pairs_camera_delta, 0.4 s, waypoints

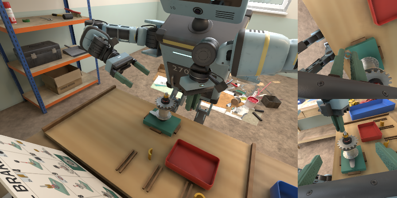R -40 -83 617, 79 60 -16, -51 48 -72, 110. L 156 28 593, -6 80 59, -93 16 -32, 14. Base. Camera 495, 6 -81 -59

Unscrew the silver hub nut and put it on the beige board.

R: position x=+0 y=+0 z=+0 | L: position x=+30 y=+72 z=+41 rotation rx=+0.0 ry=+0.0 rz=-0.1 grip=-14 | base forward=+0 left=+0 turn_left=+0.0
